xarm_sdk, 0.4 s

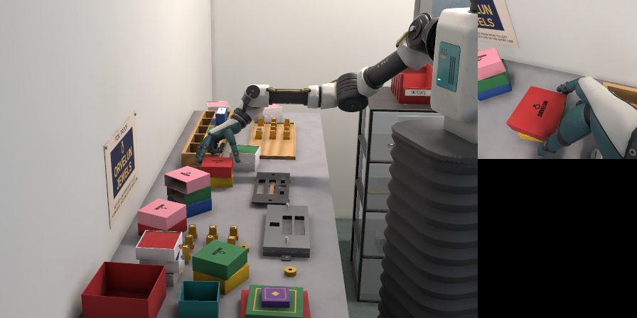R 522 -504 68, 19 56 -81, 95 -32 0, 96, tips 15 -12 123, 23 105 125, 6 106 125, -10 40 66, -21 39 59. Base. Camera 952 1314 738, -25 -91 -34, -96 26 0
arm.set_servo_cartesian([521.8, -503.7, 68.3, -180.0, -36.2, 71.5])
arm.set_gripper_position(850)
arm.move_thumb(15.0, -12.1, 123.0)
arm.move_index(23.3, 105.0, 124.6)
arm.move_middle(6.1, 106.4, 125.5)
arm.move_ring(-9.8, 40.1, 66.2)
arm.move_little(-20.9, 38.8, 59.4)
base.move(0.0, 0.0, 0.0)

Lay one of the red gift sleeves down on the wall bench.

arm.set_servo_cartesian([521.9, -503.7, 68.0, -180.0, -36.1, 71.5])
arm.set_gripper_position(735)
arm.move_thumb(15.0, -2.1, 125.0)
arm.move_index(23.3, 100.0, 125.6)
arm.move_middle(6.1, 95.4, 125.5)
arm.move_ring(-9.9, 40.1, 65.7)
arm.move_little(-20.6, 38.9, 59.5)
base.move(0.0, -0.1, 0.0)
